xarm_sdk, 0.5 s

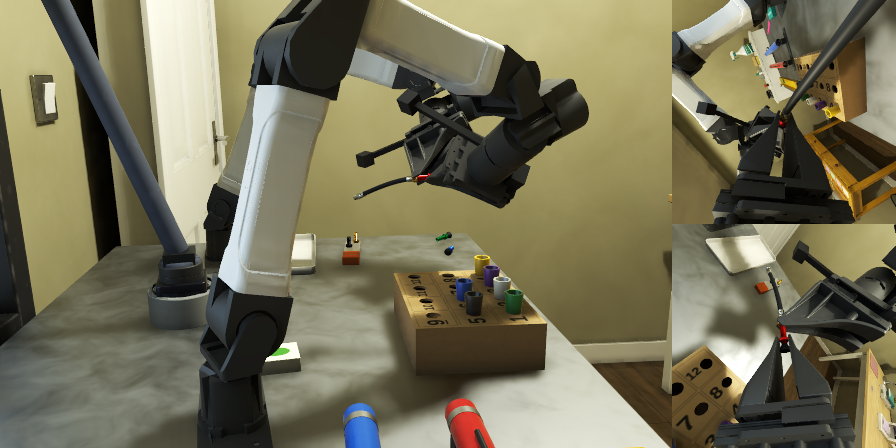R 368 -38 194, -6 87 -49, 51 45 74, 13. L 357 -4 188, -25 -91 -32, 54 14 -83, 11. Camera 65 -876 340, 18 95 -24, 98 -19 -3
right.set_servo_cartesian([367.6, -37.5, 193.7, 123.8, -27.7, 166.5])
right.set_gripper_position(142)
left.set_servo_cartesian([356.6, -4.1, 188.0, -110.9, 27.6, 154.5])
left.set_gripper_position(126)

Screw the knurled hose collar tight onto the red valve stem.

right.set_servo_cartesian([367.5, -37.3, 193.4, 123.8, -27.7, 166.5])
right.set_gripper_position(27)
left.set_servo_cartesian([354.8, -4.7, 189.4, -145.4, 41.8, 139.3])
left.set_gripper_position(88)
